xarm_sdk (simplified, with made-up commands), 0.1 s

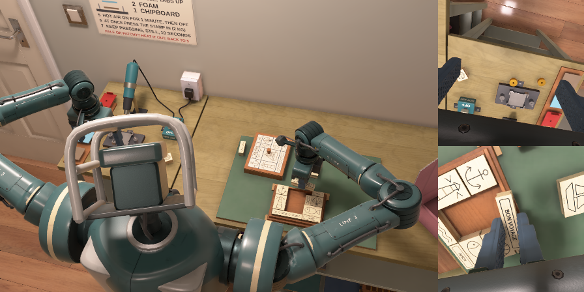R 446 -259 77, 0 0 -100, 99 -16 0, 16. L 343 309 238, 0 0 -100, 0 100 0, 110. Base. Camera -354 -290 1183, 61 22 -77, 27 -96 -6
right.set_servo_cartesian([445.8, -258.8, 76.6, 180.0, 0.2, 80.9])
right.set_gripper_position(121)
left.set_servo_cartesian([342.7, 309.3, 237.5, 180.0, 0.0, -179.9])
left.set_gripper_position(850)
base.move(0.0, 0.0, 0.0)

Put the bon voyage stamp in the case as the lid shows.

right.set_servo_cartesian([436.7, -253.6, 72.6, 180.0, 0.2, 89.9])
right.set_gripper_position(79)
left.set_servo_cartesian([342.8, 309.3, 237.7, 180.0, 0.0, -180.0])
base.move(0.0, -0.2, 0.0)
